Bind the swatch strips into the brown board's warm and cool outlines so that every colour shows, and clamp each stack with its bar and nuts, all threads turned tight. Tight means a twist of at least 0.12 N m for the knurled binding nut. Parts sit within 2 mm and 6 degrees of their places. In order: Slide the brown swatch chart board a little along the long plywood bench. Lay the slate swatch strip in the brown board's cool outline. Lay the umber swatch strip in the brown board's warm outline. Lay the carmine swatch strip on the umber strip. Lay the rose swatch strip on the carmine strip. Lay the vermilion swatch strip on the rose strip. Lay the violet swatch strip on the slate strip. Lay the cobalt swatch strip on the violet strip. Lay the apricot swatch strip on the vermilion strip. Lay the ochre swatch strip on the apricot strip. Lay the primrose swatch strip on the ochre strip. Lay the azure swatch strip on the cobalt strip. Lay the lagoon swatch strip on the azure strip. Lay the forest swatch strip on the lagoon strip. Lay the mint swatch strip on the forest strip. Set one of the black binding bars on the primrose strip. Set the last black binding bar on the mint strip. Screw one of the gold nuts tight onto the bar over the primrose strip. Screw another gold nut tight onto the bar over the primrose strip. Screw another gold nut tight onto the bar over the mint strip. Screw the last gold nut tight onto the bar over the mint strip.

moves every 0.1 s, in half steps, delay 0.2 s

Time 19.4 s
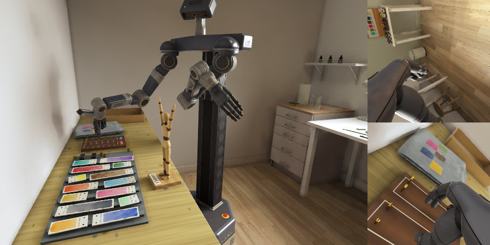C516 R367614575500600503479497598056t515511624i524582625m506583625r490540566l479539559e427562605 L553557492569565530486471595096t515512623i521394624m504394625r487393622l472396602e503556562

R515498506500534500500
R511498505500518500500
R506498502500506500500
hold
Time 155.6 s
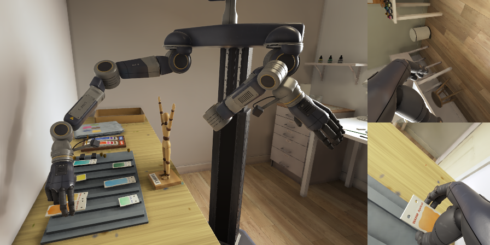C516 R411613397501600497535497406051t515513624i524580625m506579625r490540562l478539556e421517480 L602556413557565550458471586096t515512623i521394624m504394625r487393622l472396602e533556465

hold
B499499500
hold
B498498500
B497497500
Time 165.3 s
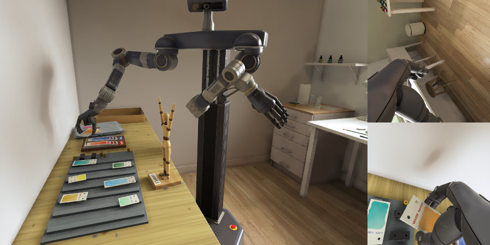C516 R370593529497600504404496527051t514513624i524579625m507579625r490541561l479540555e407499585 L584556463557565549459471586096t515512623i521394624m504394625r487393622l472396602e516556515

R467474602502586501500e506502512
R467474599502582501500e506504512
R471474590500572500500e506504512
R477478577500558500500e506502512
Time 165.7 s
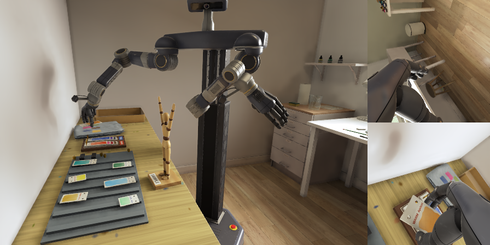C516 R363587552500600506439495579051t514513624i524579625m507579625r490541561l479540555e410500589 L584556463557565549459471586096t515512623i521394624m504394625r487393622l472396602e516556515

R482484556502534501500
R490490535502512501500
R498494516
hold
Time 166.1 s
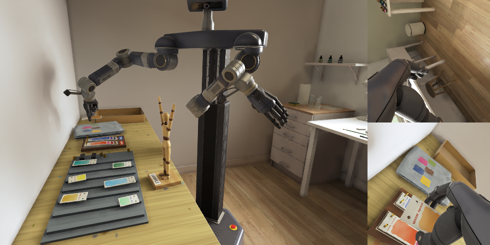C516 R359584565502600505465495593051t514513624i524579625m507579625r490541561l479540555e411500592 L584556463557565549459471586096t515512623i521394624m504394625r487393622l472396602e516556515

R500498500
hold
Rt501504500i500499500m499498500
R504500501 L503502502
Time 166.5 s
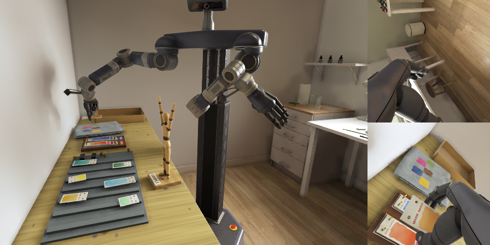C516 R359584565501600506464495593051t514513624i524579625m507579625r490541561l479540555e411500592 L584556463557565549459471586096t515512623i521394624m504394625r487393622l472396602e516556515

R504508501e500510497 L503510502e499510502
R503522502e500522497 L503522502e498522499
R502534501e500536497 L503534500e498536499
R502544501e500546497 L503546500e504544505
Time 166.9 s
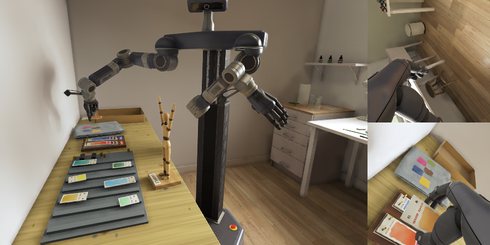C516 R359587565501600506464495593051t515513624i524580626m506579625r490541561l479540555e411502592 L584558463557565549459471586096t515512623i521394624m504394625r487393622l472396602e516558515

R503550500e498550496 L502552501e507548510
R503544500e500546497 L502546501e504544505
R502540501e498544499 L503544502e500542503
R502538501e500542500 L504542501e500540500
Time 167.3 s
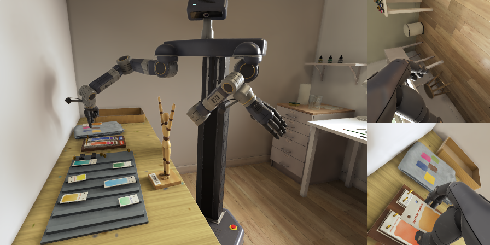C516 R359597565501600506464495593051t515513624i524580626m506579625r490541561l479540555e411512592 L584569463558565549459471586096t515512623i521394624m504394625r487393622l472396602e517568516

R503538502e500540500 L503540500e500540500
R504536501e500540500 L502538501e498538499
R503538500e498542499 L502540501e499542502
R502538501e498542499 L502540501e498540499
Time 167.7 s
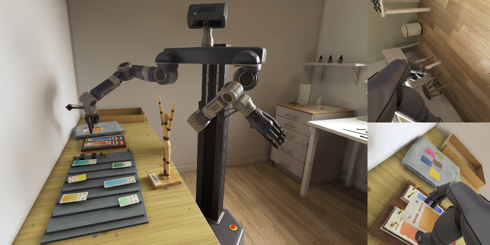C516 R359608565501600506464495593051t515513624i524580626m506579625r490541561l479540555e411521592 L584579463557565549459471586096t515512623i521394624m504394625r487393622l472396602e517577516

R502540501e498542499 L503542500e500542500
R502534501e500540500 L504538501e497538498
R503524500e500532500 L503526502e490532490
L502512501
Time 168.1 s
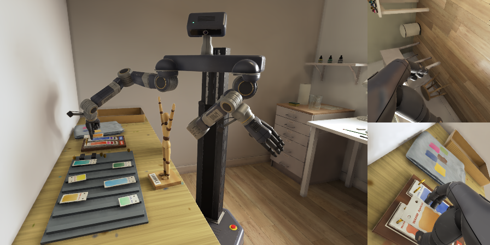C516 R359616565501600506464495593051t515513624i524580626m506579625r490541561l479540555e411530592 L584587463557565549459471586096t515512623i521394624m504394625r487393622l472396602e517586516

R503500502
hold
Rt499504500m501498500
hold
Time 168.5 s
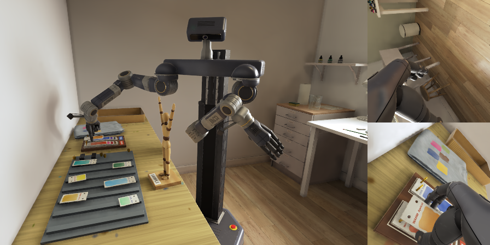C516 R359617565501600506464495593051t515513624i524580626m506579625r490541561l479540555e411532592 L584588463557565549459471586096t515512623i521394624m504394625r487393622l472396602e516588515

hold
R501504498
R498508499
R500508500
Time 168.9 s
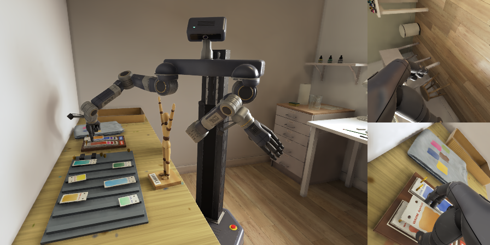C516 R359617565501600506464495593051t514513624i524580626m507579626r490541561l479540555e411532592 L584588463557565549459471586096t515512623i521394624m504394625r487393622l472396602e516588515

R502506501
R503504500
hold
R502500501
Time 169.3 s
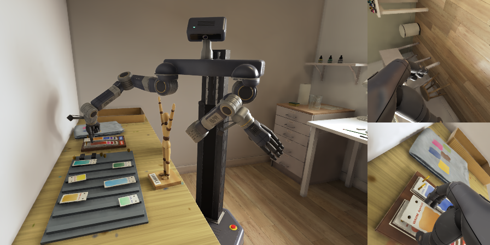C516 R359619565501600506464495593051t514513624i524580626m507579626r490541561l479540555e411533591 L584588463557565549459471586096t515512623i521394624m504394625r487393622l472396602e516588515

R500502503
hold
R503502500t501504500m499497499
hold
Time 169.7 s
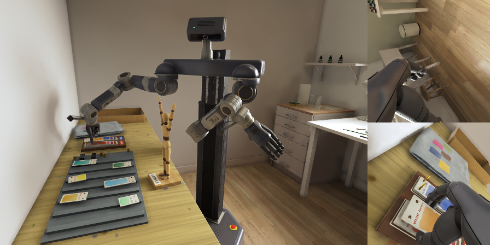C516 R359619565501600506464495593051t514513624i524580626m507579626r490541561l479540555e411534591 L584588463557565549459471586096t515512623i521394624m504394625r487393622l472396602e516588515

hold
R502498501
hold
hold
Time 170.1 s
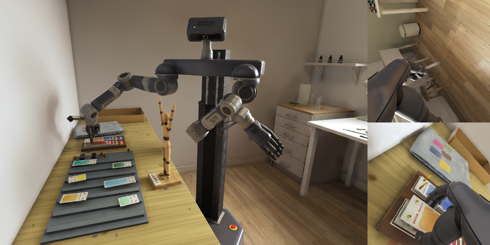C516 R359620565501600506464495593051t515513624i524580626m506579625r490541561l479540555e411534591 L584588463557565549459471586096t515512623i521394624m504394625r487393622l472396602e516588515

R502502501
R503508502
R503510500
R503510500500502500500
R502508501
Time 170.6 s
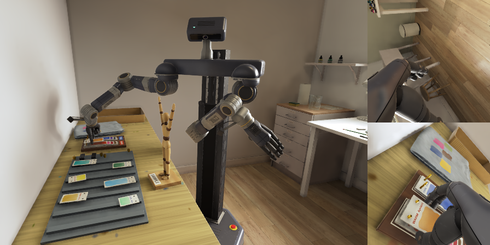C516 R359621565501600506464495593051t515513624i524580626m506579625r490541561l479540555e411535591 L584588463557565549459471586096t515512623i521394624m504394625r487393622l472396602e516588515

R502506504
R503506502
R504506501
R503506500
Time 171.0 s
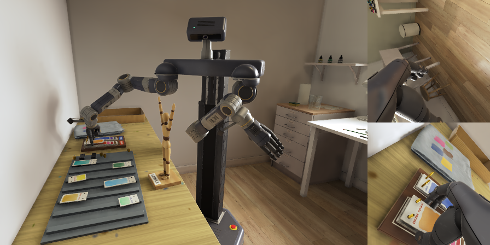C516 R359623565502600506465495593051t515513624i524580626m506579625r490541561l479540555e410537591 L584588463557565549459471586096t515512623i521394624m504394625r487393622l472396602e516588515

R503506500t500504500m500498500
R503504500t500501500i500499500m500499500
R502502501t500499500i500501500m500501500
Rt500498500i500502500m500502500
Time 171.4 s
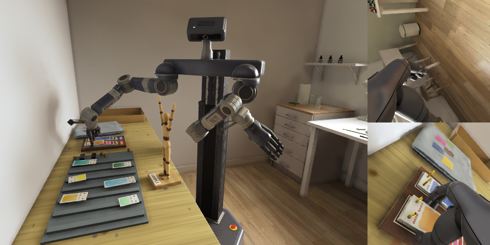C516 R359625565502600506465495593051t515513625i524580626m506579625r490541561l479540555e410538590 L584588463557565549459471586096t515512623i521394624m504394625r487393622l472396602e516588515

Rt500497500i500504500m500503500
Rt500496500i500504500m500504500
Rt500498500r500500502l500500501
R503498500l500500502
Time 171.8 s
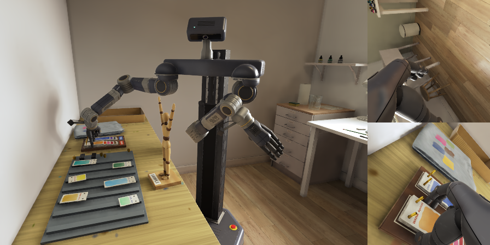C516 R359625565502600506465495593059t515509624i524584626m506583625r490541561l479540555e410538590 L584588463557565549459471586096t515512623i521394624m504394625r487393622l472396602e516588515

Re504516505
Rr500500502l500500502e514546518
Rr500500502e521566519
Rr500500502e523568516
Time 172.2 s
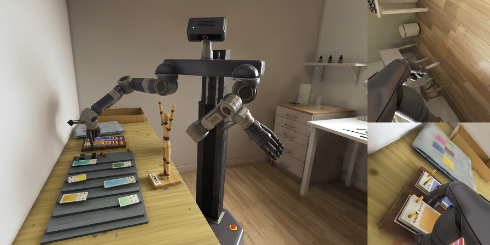C516 R359625565502600506465495593060t515509624i524584626m506584625r490541563l479540557e412542592 L584588463558565549459471586096t515512623i521394624m504394625r487393622l472396602e516588515

Rl500499501e523568509
Rr500499501e525568506
Rr500499501e526568499
Rl501500501e526564494
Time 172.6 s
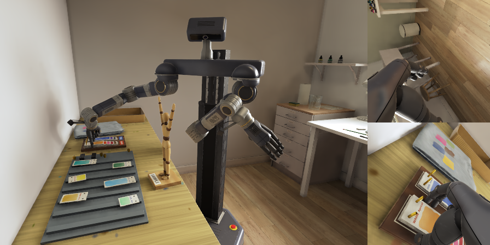C516 R359625565502600506465495594060t515509624i524584626m506584625r490541565l478539559e417557595 L584588463557565549459471586096t515512623i521394624m504394625r487393622l472396602e516588515

Re525562489
Re526562484
Re526560481
R501498498e525556476
